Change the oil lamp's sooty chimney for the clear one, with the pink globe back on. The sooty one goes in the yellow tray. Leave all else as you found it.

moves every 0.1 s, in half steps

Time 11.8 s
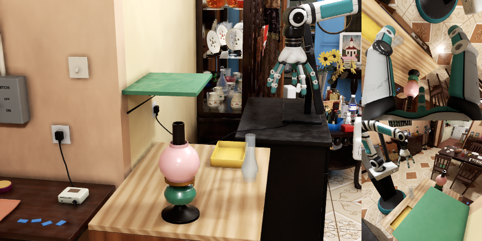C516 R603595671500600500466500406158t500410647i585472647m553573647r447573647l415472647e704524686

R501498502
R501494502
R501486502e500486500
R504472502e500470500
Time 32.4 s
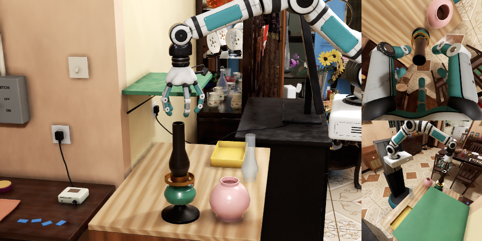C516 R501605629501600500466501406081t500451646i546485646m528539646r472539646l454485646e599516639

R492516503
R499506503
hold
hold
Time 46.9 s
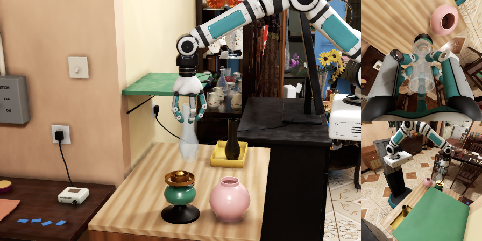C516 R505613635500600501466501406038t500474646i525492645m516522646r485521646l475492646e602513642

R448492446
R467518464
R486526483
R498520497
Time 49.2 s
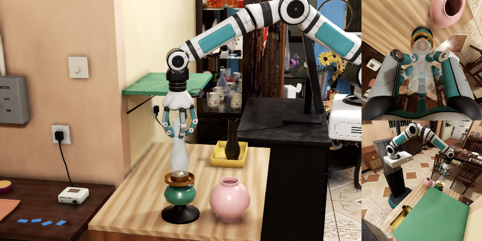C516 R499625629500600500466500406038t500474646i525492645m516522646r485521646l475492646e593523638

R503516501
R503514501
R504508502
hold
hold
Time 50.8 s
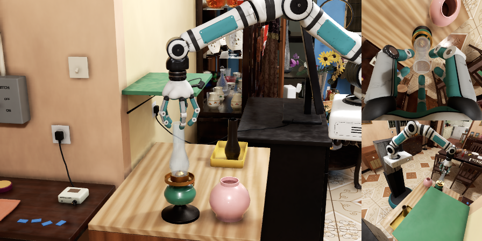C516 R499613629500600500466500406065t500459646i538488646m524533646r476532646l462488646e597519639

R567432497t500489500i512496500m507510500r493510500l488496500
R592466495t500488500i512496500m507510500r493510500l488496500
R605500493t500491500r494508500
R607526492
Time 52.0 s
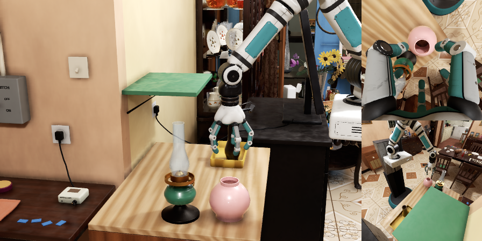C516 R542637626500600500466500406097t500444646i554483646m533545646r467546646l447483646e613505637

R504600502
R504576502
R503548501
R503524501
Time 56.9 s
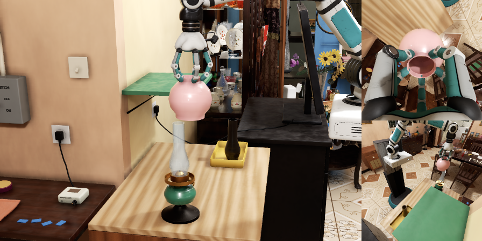C516 R507577628497600500466499406060t500462646i535488646m522531646r478531645l464489645e611506639

R447560506499500506500m488485493
R473590503499500496500
R491606501500500493500
R496608501501500494500
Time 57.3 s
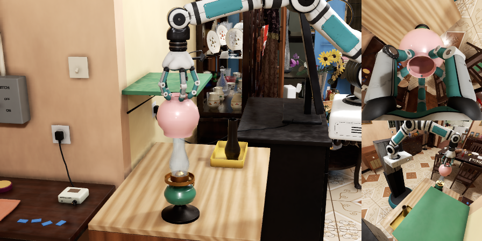C516 R499595629499600500466499406060t500462646i535488645m522531646r478531645l464488646e600515639

R501608502
R503606501
R504598502
R504586502
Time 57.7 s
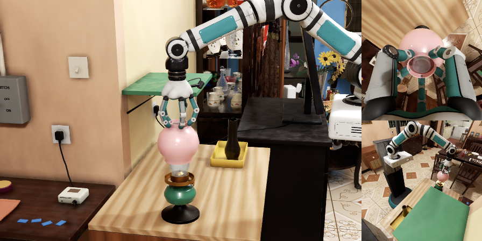C516 R498618629500600500466500406060t500462646i535488645m522531646r478531645l464488646e595521638

R504564502
R503538501
R504514499
R506502501
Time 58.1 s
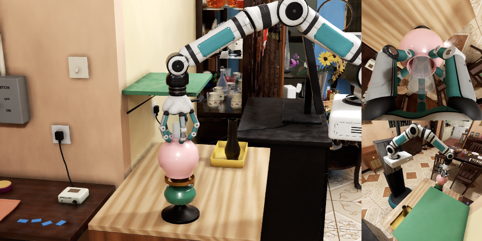C516 R498629629500600500466500406060t500462646i535488645m522531646r478531645l464488646e592524638

hold
hold
R503504501
R503512501
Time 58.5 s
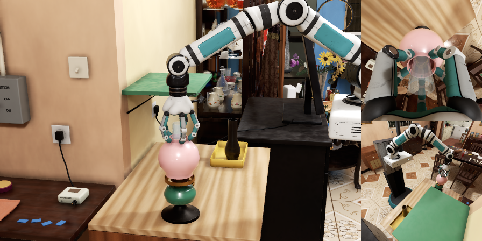C516 R499629629499600500466500406060t500462646i535488645m522531646r478531645l464488646e592525638

R504514502
R504512502i482504493m487485493
R504512502
R503510501
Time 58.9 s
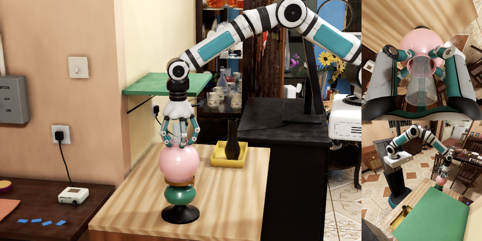C516 R499633629500600500466500406060t500462646i535488645m522531646r478531645l464488646e591526638

R503504501
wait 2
Rt500507498i491502497m493492497r506492497l510502497
Rt500499500i499500500m500499500r500499500l501500500
Ri501500500m500501500r500501500l499500500
R504496502m501501500r500501500
R504494502t500500499i501500500r500501500
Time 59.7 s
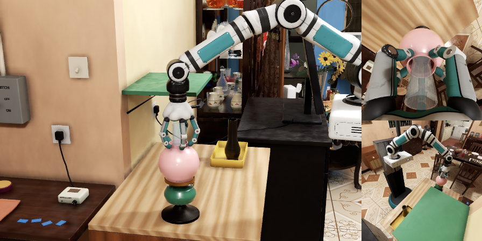C516 R499634629500600500466500406064t500460646i537488646m523532646r476532646l462488646e591526638

R503490501t500499500m501501500l500500499
R504476499t500495500i505498500m503504500r498504500l496498500
R504460499t500491500i509497500m505507500r495508500l490496500
R504438502t500488501i512496501m507510501r493510501l487495501
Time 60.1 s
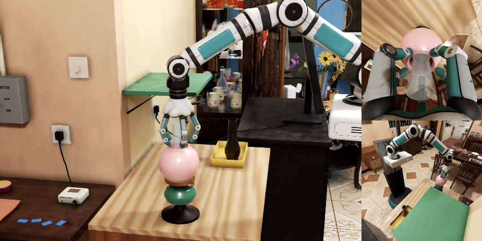C516 R499630628499600500466500406072t500455646i541486646m526535646r475535646l458486646e592524638

R504418502t500488501i513496501m508510501r492511501l487496501
R507406503t500488500i513496500m508510500r492510500l489496500
R513402501t500488500i513496500m508510500r493510500l489497500
R528406503t500488500i512496500m507510500r493510500l489497500
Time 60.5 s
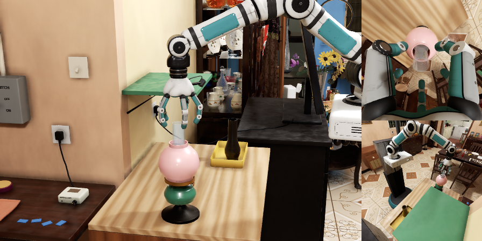C516 R500611629499600500466500406102t500440646i556482646m534547647r466547647l444482647e598518639

R544412505t500489500i512496500m507510500r493510500l489497500
R558422505
R561432506
R550452503l498499500
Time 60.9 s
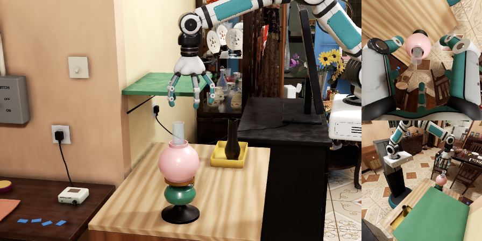C516 R509596629499600500466500406123t500430646i566478647m541556647r459556647l434479647e610507640

R533470503
R518484502
R509492503
hold
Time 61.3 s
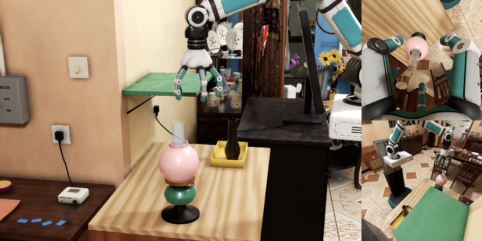C516 R514590630499600500466500406125t500429646i567478647m541557647r459557647l433478647e614504640

hold
hold
hold
hold
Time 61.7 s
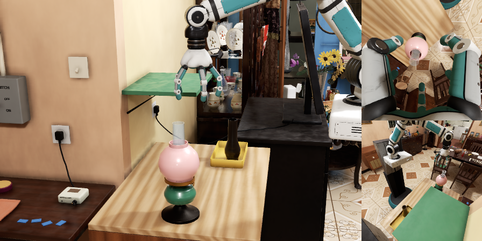C516 R515590630499600500466500406125t500429646i567478647m541557647r459557647l433478647e614504640

hold
hold
hold
hold
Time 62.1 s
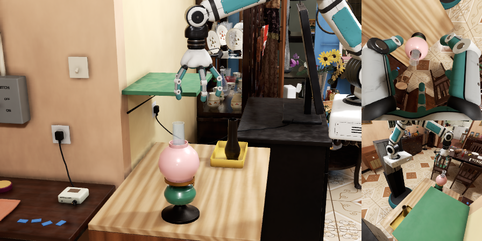C516 R514590630500600500466500406125t500429646i567478647m541557647r459557647l433478647e614504640

done
